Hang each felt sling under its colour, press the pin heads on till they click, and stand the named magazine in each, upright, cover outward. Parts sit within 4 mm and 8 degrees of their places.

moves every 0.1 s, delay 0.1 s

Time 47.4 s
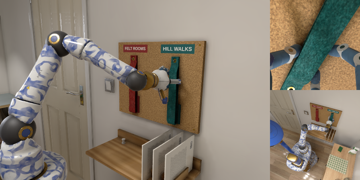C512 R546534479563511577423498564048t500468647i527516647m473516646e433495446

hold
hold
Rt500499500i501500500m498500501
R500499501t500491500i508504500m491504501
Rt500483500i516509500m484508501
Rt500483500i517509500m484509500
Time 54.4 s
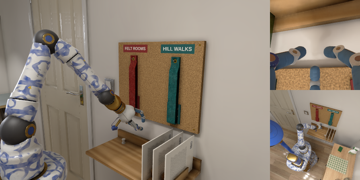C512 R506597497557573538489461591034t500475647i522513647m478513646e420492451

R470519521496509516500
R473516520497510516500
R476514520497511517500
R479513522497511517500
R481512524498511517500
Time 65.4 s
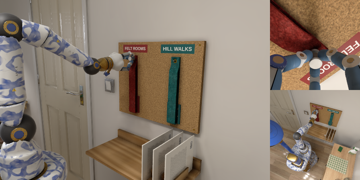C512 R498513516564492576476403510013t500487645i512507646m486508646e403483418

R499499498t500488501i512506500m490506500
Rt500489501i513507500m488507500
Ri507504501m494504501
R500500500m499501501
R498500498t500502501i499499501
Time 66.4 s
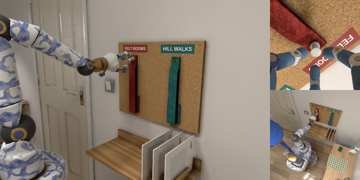C512 R492514507567493574479403510016t500483644i514508643m487508643e393483413

R506522485502510509500i507504504m492504504
R511528488502512511500m496502502
R515533489503513513500
R516535489503514514500
R515536489502514514500
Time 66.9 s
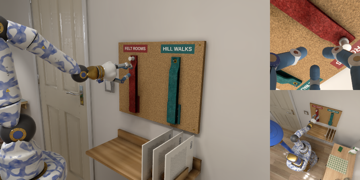C512 R497529499580504559500400507030t500476647i520511646m480511647e396483416

R514536490502514514500
R514535489503514514500
R513534488503515514500
R512534488502515513500
R512534488501515513500
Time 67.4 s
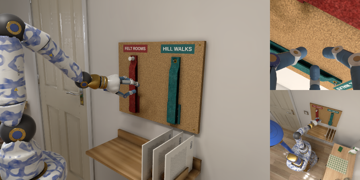C512 R504548492590524538526403499030t500476647i520511646m480511647e407483422

R511534487501515514500
R510533487501514514500
R509533487501514514500
R508533486501514514500
R507533486501514514500
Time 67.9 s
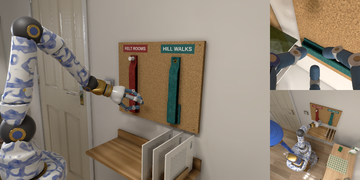C512 R510567485588546515547413488030t500476647i520511646m480511647e418485428

R506532487501513515500
R506531487501513515500
R506530487502513515500
R506530487502513515500
R507529486502514514500
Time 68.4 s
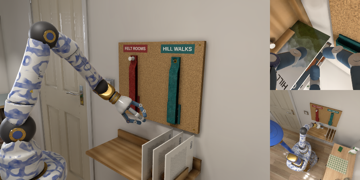C512 R512583478576565498563426475030t500476647i520511646m480511647e426488432

R507528485502514514500
R507527485501514514500
R506526484501514514500e529513499
R505527485502514514500
R504528484502513514500
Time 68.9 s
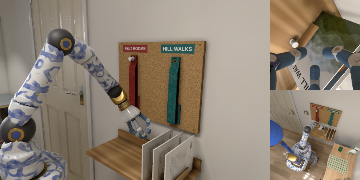C512 R515598470554582483571445456030t500476647i520511646m480511647e440494435

R504530484502512514500
R504532484502512513500
R504531487501509510500
R504526491501505506500
R502514495
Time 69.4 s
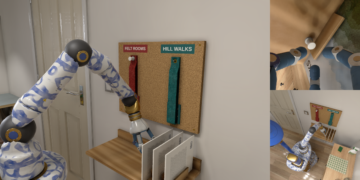C512 R516616462527593476570464438030t500476647i520511646m480511647e457505433

hold
hold
R500500500
Rt500510500
Rt500522493
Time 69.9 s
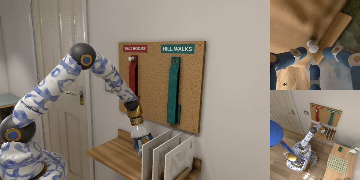C512 R517619461526594477570465438030t500477647i520511646m480511647e457505433

Rt500528484
Rt500529477
Rt500524476
Rt500518480
Rt500514483
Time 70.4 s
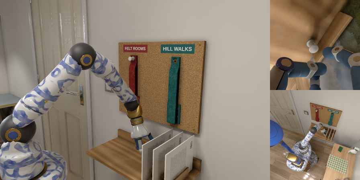C512 R517619461526594477570465438025t500515624i520511646m480511647e457505433

Rt500507485
Rt500503491
Rt500500495
Rt500499496
Rt500499496
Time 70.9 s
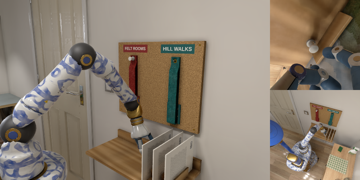C512 R517619461526594477570465438033t500527600i520511646m480511647e457505433

hold
R500501500
R500510498498500498500
R501520496496500497500
R501523497496500497500t500501501
R500520498
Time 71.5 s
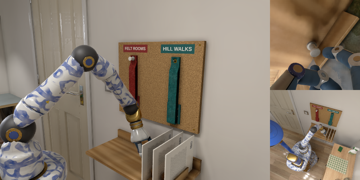C512 R517624460529592473569461439033t500527599i520511646m480511647e459507435

R500517499t500501502
R500514500
R500509500t500500502
hold
Rt500500501
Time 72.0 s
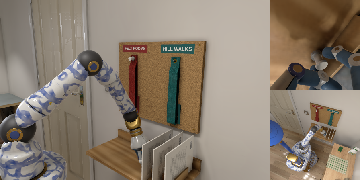C512 R517631459530591472568459439034t500528602i520511646m480511647e462512439

hold
Ri491495500m509495500
Ri492495501m509495501
Ri491495500m510495500
Ri491495498m510495498
Ri488494497m513493496
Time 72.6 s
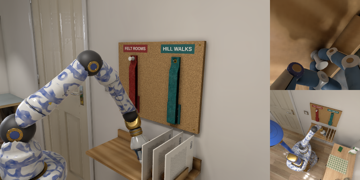C512 R517631459530591472568459439022t500528602i513506648m487507648e462512439

Ri487494496m514493494
Ri486496495
Rm513496495
Rm513498495
Ri487498495
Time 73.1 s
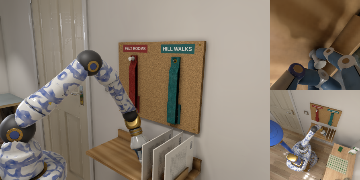C512 R517631459530591472568459439020t500528602i512504649m487504649e462511439

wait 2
R500489500
R499475501500500499500
R497460504501500497500
R496452508502500494500
R496455511503499491500
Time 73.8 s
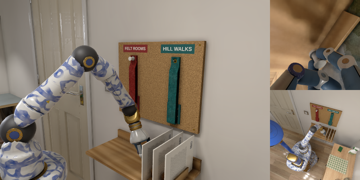C512 R516619461533591473567458439020t500528602i512503649m487504649e454503436

R496462513504499487500
R498467514506499484500
R498469514508498483500
R499469512509498483500
R500469510510498484500
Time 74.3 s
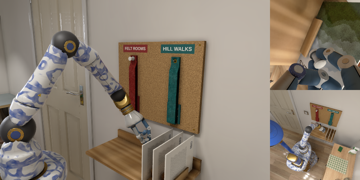C512 R516599468556581484556448435020t500528602i512503649m487504649e437492434

R504467507510498483500
R507465504510498483500
R511463501510497483500
R514460499510497483500
R516458497509497483500
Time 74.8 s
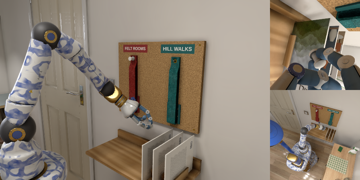C512 R520580471579562500543446427020t500528602i512503649m487504649e425487429

R517456497509497483500
R516455498511496483500
R514454498511495484500
R512453497512494484500
R511452496512494485500
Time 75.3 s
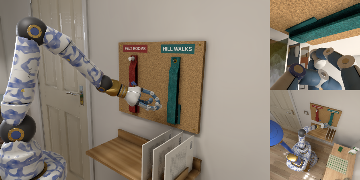C512 R528559470592538514533449421020t500528602i512503649m487504649e418485425

R511451495512494485500
R512450495513494486500
R511451496513493486500
R510452497513491487500
R509455500512490488500
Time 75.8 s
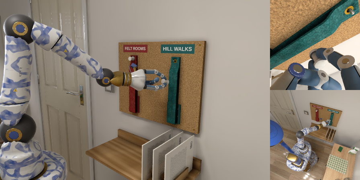C512 R534532468595509530531460414020t500528602i512503649m487504649e412483420

R509461502511490490500
R509472507508492493500
R509483508505495496500
R506492506502497498500
hold
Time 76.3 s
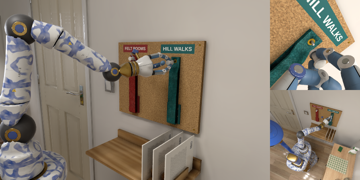C512 R539514471590489543538470413020t500528602i512503649m487504649e414484420

hold
hold
hold
R501500502
R503500504501500499500
R504500505
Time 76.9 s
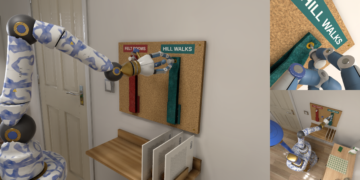C512 R540513472589488544539470413020t500528602i512503649m487504649e416484420

R504500504
R503500504
R503500504
R504500504
R504500504
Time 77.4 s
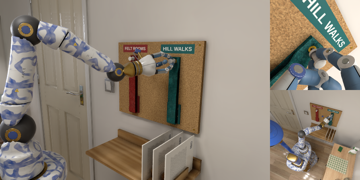C512 R542513474589487544539470413020t500528602i512503649m487504649e418484421

R504500505
R503500505
R503500504
R503500504
R504500504
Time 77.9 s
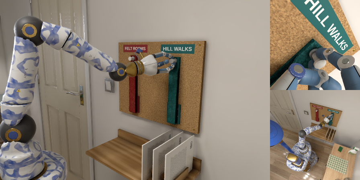C512 R543513476589487544539470413020t500528602i512503649m487504649e420485422

R505500505
R505500506
R506500507500500500500
R507500508
R508500509
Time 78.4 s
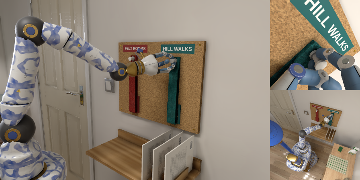C512 R544513476589487543538471412020t500528602i511504648m487504649e421485422

R502501502500500500500
hold
hold
hold
hold
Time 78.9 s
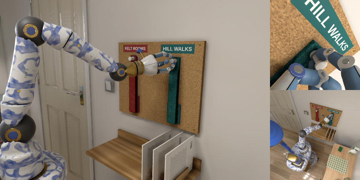C512 R544513476589486543537471412020t500528602i512504649m487504649e421485422

hold
R501500501500499500500
R500500500
R500500500
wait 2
Ri509505500m491505500
Ri508505499m492505499
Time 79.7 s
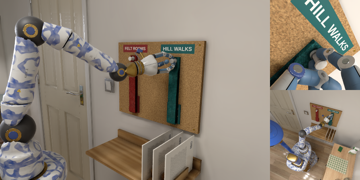C512 R544513476589486543538471412020t500528602i512504649m487504649e420485422

Ri508505499m492505499
Rt500500499i509506500m491506500
Rt500500498i505505499m495504499
Rt500500499m498503499
Ri500502499
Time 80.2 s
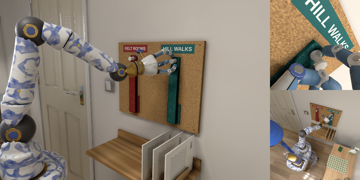C512 R544513476589486543538471412038t500528601i523512647m476512647e420485422

Rt500500501
Rt500500501
Rt500500501
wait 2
R493500492
R487500485
R486499483499498501500
